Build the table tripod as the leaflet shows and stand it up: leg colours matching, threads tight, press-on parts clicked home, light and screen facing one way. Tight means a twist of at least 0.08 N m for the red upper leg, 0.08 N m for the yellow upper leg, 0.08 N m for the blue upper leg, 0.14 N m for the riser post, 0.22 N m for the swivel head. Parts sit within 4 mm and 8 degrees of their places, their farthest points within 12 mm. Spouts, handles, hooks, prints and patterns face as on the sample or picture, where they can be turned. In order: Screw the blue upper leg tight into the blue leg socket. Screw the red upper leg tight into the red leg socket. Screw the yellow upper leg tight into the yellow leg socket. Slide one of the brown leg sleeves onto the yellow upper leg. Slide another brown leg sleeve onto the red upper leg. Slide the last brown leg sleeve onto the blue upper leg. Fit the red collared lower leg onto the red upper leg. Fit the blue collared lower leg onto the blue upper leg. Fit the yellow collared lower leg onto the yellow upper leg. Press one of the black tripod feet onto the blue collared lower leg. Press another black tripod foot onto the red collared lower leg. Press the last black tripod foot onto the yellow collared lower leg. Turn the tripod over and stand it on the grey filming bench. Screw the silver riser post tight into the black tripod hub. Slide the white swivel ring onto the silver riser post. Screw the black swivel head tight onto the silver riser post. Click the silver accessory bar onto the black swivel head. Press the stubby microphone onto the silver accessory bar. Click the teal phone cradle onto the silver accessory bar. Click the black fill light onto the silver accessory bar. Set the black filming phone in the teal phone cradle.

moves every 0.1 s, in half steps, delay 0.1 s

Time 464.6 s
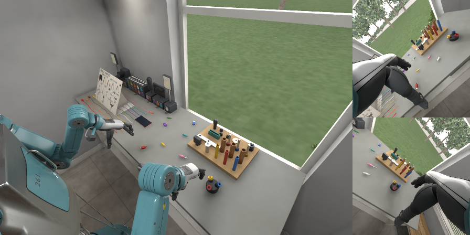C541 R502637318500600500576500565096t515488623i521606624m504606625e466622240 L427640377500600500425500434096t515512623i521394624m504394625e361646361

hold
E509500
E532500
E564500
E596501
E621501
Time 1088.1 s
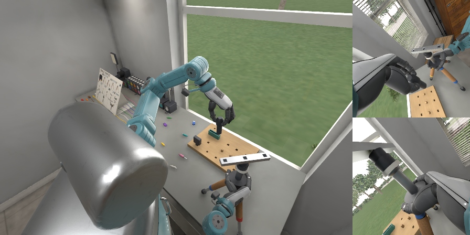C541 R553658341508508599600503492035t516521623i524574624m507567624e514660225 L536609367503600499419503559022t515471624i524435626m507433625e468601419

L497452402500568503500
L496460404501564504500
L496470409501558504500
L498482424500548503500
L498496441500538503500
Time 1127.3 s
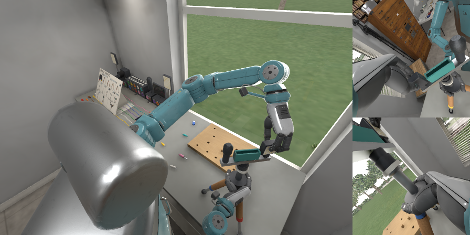C541 R553657341508508599600503491034t516522623i523574624m507568624e514659225 L570606335501600499486501599015t514470624i520440626m506439625e515588394

Lt502480493i501512496m500509496
Lt499500500i500501500m500501500
Lt500501500i499499500m500499500
Lt500501500i499498500m500498500
Lt500501499i499498499m500498499
Li499497500m500497500
L500502500t500506500i500491500m500492500
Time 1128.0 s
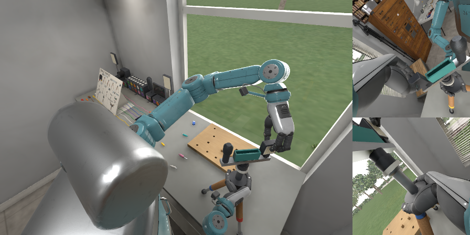C541 R553657341508508599600503492034t516521623i523574624m507568624e514659225 L570606334502600499485502599021t515474625i520437626m506437625e515588394

Lt500507500i502491500m500491500
Lt500505500i503493499
Lt500501500i503497499
Li502499500
Lt501499500
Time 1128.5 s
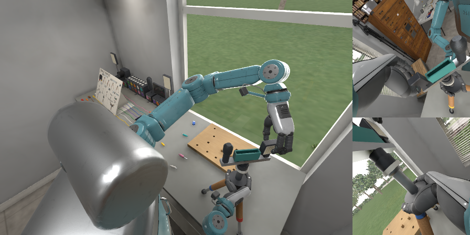C541 R553658341508508599600503492034t516521623i523574624m507568624e514659225 L570606334502600499485502599037t514480624i522428625m506428625e515588394

Li501500500
hold
Rt499506499i500496500m500498499 L500494500
Rt500501500i500499500m500499500 L499486501
Rt500499500i500501500m500501500 L500474503e502484493
Rt500499500i500501500m500502500 L501460507e497474491
Rt499499500i500501500m500503500 L500454517
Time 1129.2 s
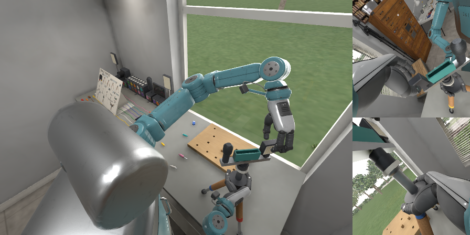C541 R553658341508509599600502492037t516520623i524576624m507568625e514659225 L570603335502600499485501599036t515479624i524428625m506428625e515586394

Rt499498500i500502500m500503500 L498454533
Rt499491500i500509500m500513500 L497458545
Rt499483501i500517501m500518501 L495470552
Rt499480500i500521500m500521500 L495482552
Rt500481500i500516500m500519500 L497490548
